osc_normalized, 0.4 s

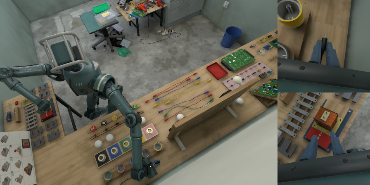R 343 -249 125, 2 -64 -76, -100 -4 0, 30. L 344 721 57, -52 40 -76, 61 79 0, 13. Base. Camera 404 702 1145, -41 -26 -88, -41 91 -8

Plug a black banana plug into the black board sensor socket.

[0.000, 0.000, 0.000, 0.000, 0.000, 0.000, 0.45, 0.282, -0.196, 0.420, 0.080, 0.090, -0.229, 1.00, 0.000, 0.000, 0.000]
